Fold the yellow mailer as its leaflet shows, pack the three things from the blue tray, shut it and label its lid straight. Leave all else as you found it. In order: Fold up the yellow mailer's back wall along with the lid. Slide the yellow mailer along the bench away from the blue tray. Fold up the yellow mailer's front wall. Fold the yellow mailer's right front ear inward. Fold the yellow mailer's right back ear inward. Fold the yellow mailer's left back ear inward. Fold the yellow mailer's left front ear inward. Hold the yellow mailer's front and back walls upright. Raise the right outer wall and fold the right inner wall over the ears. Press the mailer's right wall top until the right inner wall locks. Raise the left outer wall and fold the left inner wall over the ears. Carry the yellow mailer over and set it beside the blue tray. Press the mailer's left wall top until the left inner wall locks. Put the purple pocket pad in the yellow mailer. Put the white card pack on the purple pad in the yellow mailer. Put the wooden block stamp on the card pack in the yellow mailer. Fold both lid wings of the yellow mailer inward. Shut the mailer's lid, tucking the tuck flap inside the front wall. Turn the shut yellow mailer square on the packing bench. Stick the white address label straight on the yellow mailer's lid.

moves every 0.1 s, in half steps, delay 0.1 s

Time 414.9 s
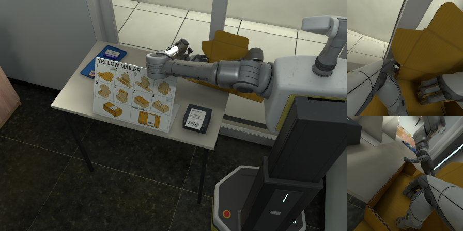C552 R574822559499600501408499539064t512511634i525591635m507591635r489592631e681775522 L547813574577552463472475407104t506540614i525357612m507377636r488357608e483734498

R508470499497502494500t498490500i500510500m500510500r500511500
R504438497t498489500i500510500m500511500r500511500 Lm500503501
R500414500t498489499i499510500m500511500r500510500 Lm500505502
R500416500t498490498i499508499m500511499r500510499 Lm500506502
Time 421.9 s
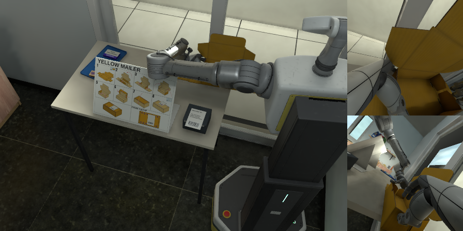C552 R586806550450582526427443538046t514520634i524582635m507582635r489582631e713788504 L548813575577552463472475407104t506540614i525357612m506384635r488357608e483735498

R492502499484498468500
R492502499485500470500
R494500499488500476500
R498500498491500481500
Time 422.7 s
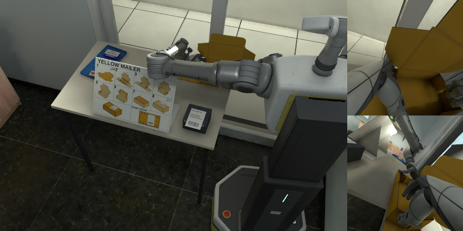C552 R585808550478597511414476544046t514520634i524582635m507582635r489582631e706766527 L548813575577552463472475407104t506540614i525357612m506384635r488357608e483735498

hold
hold
hold
R501496496
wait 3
Re497508496
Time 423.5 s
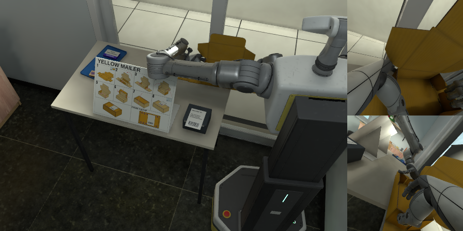C552 R585808550478597511414475544046t514520634i524582635m507582635r489582631e706766527 L548813575577552463472475407104t506540614i525357612m506384635r488357608e483735498

Re494532479
Re490552463
Re486558456
Re486546464
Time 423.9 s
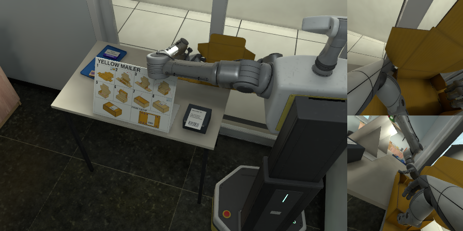C552 R585808550478597511414475544046t514520634i524582635m507582635r489582631e705772523 L548813575577552463472475407104t506540614i525357612m506384635r488357608e483735498

hold
hold
hold
R511512494t499496500i500504500m500504500r500505500
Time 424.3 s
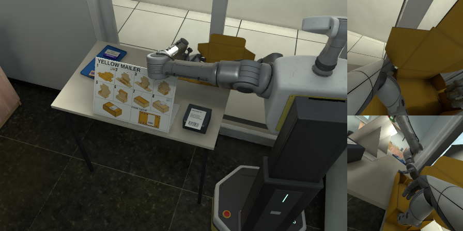C552 R585808550478597511414475544046t514520634i524582635m507582635r489582631e703778518 L548813575577552463472475407104t506540614i525357612m506384635r488357608e483735498

R518524489t499493500i500508500m500507500r500508500
R515520481t498490500i500510500m500510500r500510500
R508508476t498489500i500511500m500511500r500510500
R506502475t498489500i500511500m500511500r500511500
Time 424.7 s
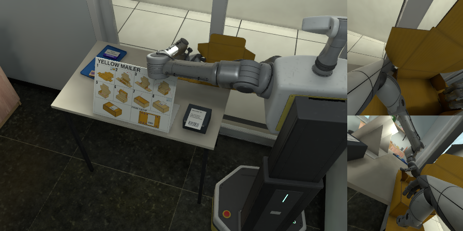C552 R587811548478597511414475544060t512513634i524589635m507589635r489590631e706780515 L548813575577552463472475407104t506540614i525357612m506384635r488357608e483735498

R504500477t498489500i500511500m500511500r500511500
R506496479t498489500i501511500m500510500r500511500
R507490481t498490499i501512499m500510500r500510500
R512472486500498500500t499490498i501510499m500510499r500510499
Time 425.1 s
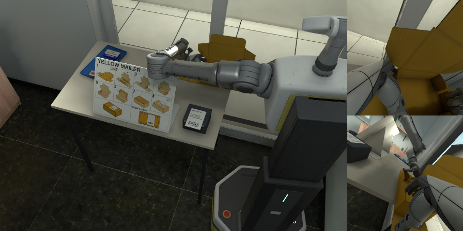C552 R589812544478597511414475545089t510498634i524604635m507604635r489604631e707782512 L548813575577552463472475407104t506540614i525357612m506384636r488357608e483735498

R519458491t499490497i502515496m500511498r500510497 Lm500501499
R524464484500496500500t499488495i501513494m500511496r500511495 Lm501502498
R529480469500494500500i500506496m500508496
R541494446500492498500t500496497 Lm500506499
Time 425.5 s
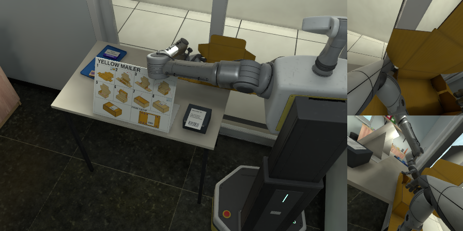C552 R593805540478597511413475543104t508483630i525622630m507619632r488619628e713780513 L548813574577552462471475408104t506540614i525357612m507383634r488357608e483735498

R550504426500490498500i500498500 Lm498509501
R553512420500488500500 Lm497511503
R552524424500488500500
R547544433500492500500
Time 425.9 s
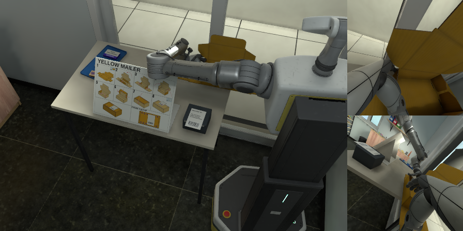C552 R602806527477597510410475537104t508481628i525621630m507622630r488622626e721782507 L548813575577552462472475407104t506540614i525357612m507384634r488357608e483735499

R544564440500496502500 Lm500502501
R539582446501498504500 Lm501503501
R535592453 Lm501505502
R525598469501500504500 Lm501508502
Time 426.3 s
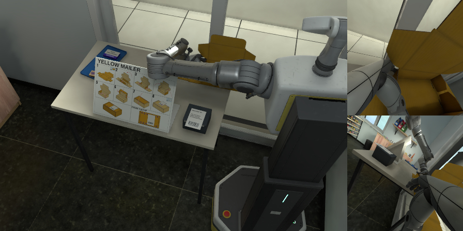C552 R611818514475596510409473533104t508481628i525620630m507622630r488622626e732788490 L548813575577552463472475407104t506540614i525357612m507383635r488357608e483735498

R517604483501500504500e511520437 Lm500511502
R511608494501500504500 Lm499513501
R508604499
R507584503500500502500
